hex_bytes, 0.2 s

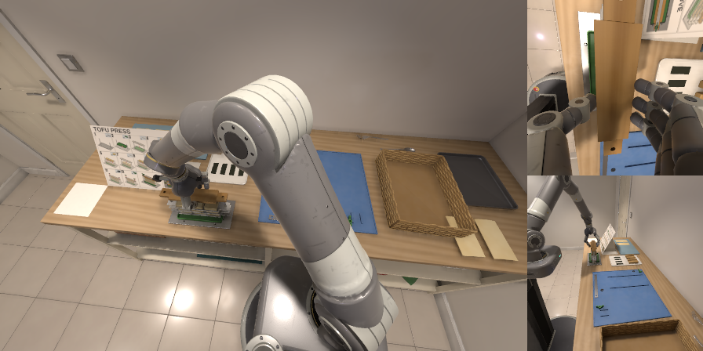R -264 699 402, 1 99 16, 10 -16 98, 53, tips 0 -39 175, 30 37 178, 0 37 178, -30 37 178. Base. Head 10 55. Camera 872, 0 82 57, 100 0 0

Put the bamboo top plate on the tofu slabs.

8037F483E7D6802800BFD800800800800800800800800800800800800800800800800800
